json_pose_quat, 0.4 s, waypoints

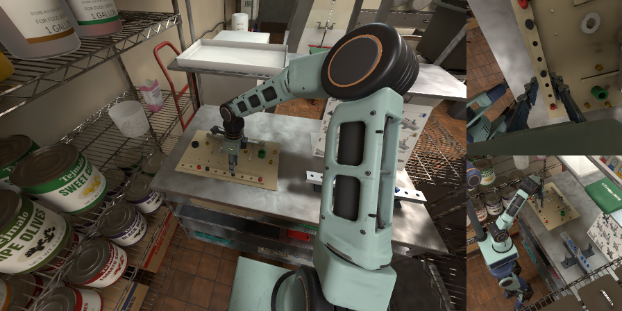R 450 263 88, 0 0 -100, 100 1 0, 34. Base. Camera -4 153 678, 65 16 -75, 24 -97 0
{"arm": {"position": [0.450, 0.263, 0.088], "rotation": [0.000, -0.705, -0.710, -0.002], "gripper": 0.034}, "base": [0.000, 0.000, 0.000]}

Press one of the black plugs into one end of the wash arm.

{"arm": {"position": [0.449, 0.263, 0.068], "rotation": [0.001, -0.704, -0.710, -0.002]}}
